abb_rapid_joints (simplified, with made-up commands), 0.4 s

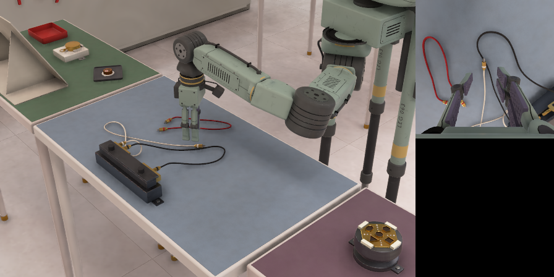R joints -35 98 76 116 -103 -98 -32, 619 -172 63, 0 0 -100, 77 64 0, 50. Torso joints 591. Base. Camera 1411 983 938, -49 -68 -54, -80 60 -2
MoveAbsJ [-35.0,97.8,76.4,115.5,-102.8,-98.4,-31.9], v10, fine, tool0;
g_MoveTo 49.7;
Set_torso [591.4];
Set_base [0.0,0.0,0.0];

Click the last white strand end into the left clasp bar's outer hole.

MoveAbsJ [-34.9,97.5,76.7,115.4,-102.7,-98.4,-31.9], v10, fine, tool0;
g_MoveTo 20.7;
Set_base [0.2,0.0,0.0];
